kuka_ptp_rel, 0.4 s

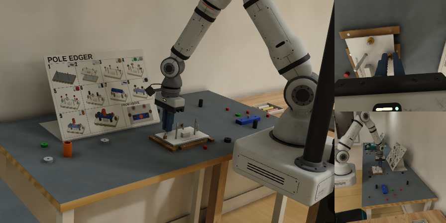R joints -25 31 122 0 26 120, 458 186 44, 0 0 -100, 100 -10 0, 12. Torso joints 510. Base. Camera -563 1262 614, 65 -68 -33, -70 -71 8

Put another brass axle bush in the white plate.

PTP_REL {A1 -0.02, A2 1.04, A3 0.06, A4 0.01, A5 -1.11, A6 0.01}
GRIP(0.0)
